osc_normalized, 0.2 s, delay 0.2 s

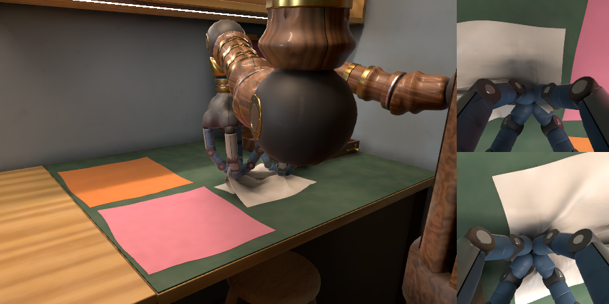R 509 -84 16, -8 8 -99, 58 82 1, 8, tips 0 -14 175, 13 -1 175, 0 13 175, -13 -1 174. L 457 79 54, -3 -12 -99, -82 57 -4, 5, tips 0 13 176, 10 1 174, 1 -11 174, -12 -2 175. Base. Camera -223 471 324, 85 -46 -28, -47 -88 3

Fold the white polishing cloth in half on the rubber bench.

[-0.002, -0.002, 0.020, 0.000, 0.000, 0.000, 1.00, 0.000, 0.000, 0.000, 0.000, 0.000, 0.000, 0.000, 0.000, 0.000, 0.000, 0.000, 0.000, 0.000, 0.000, 0.000, 0.000, 0.000, 0.000, 1.00, 0.000, 0.000, 0.000, 0.000, 0.000, 0.000, 0.000, 0.000, 0.000, 0.000, 0.000, 0.000, 0.000, 0.000, 0.000]
